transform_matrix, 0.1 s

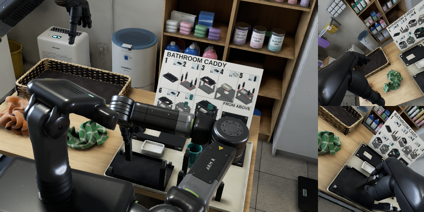R 448 -15 187, 0 0 -100, 100 -7 0, 4, tips 15 33 124, 16 60 125, 7 45 63, -10 43 56, -22 41 51. L 490 154 523, 0 0 -100, -100 0 0, 96, tips 15 12 123, 21 -106 124, 4 -106 125, -13 -107 122, -28 -104 102. Base. Camera -421 -273 996, 79 15 -59, 23 -97 6
right matrix: 0.074 0.997 0.001 0.448 0.997 -0.074 -0.002 -0.015 -0.002 0.001 -1.000 0.187; gripper: 0.004; thumb: 0.015 0.033 0.124; index: 0.016 0.060 0.125; middle: 0.007 0.045 0.063; ring: -0.010 0.043 0.056; little: -0.022 0.041 0.051
left matrix: 0.002 -1.000 0.002 0.490 -1.000 -0.002 -0.002 0.154 0.002 -0.002 -1.000 0.523; gripper: 0.096; thumb: 0.015 0.012 0.123; index: 0.021 -0.106 0.124; middle: 0.004 -0.106 0.125; ring: -0.013 -0.107 0.122; little: -0.028 -0.104 0.102
base: 0.000 0.000 0.000

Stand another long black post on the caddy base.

right matrix: 0.073 0.997 0.002 0.439 0.997 -0.073 0.000 0.032 0.000 0.002 -1.000 0.170; gripper: 0.000; thumb: 0.021 0.072 0.102; index: 0.024 0.022 0.102; little: -0.021 0.041 0.051
left matrix: 0.001 -1.000 0.003 0.489 -1.000 -0.001 0.000 0.154 0.000 -0.003 -1.000 0.524
